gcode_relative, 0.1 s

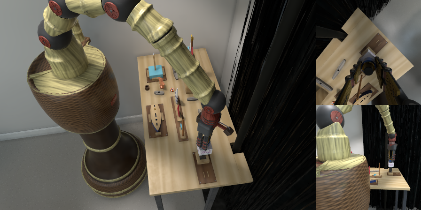R 690 -119 187, -1 1 -100, -34 -94 -1, 40. Camera 710 -625 1098, -24 56 -80, 95 30 -7

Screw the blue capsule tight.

G91 G1 X0.0 Y0.0 Z0.0 A-0.4 B-0.2 C-6.0 S31.0
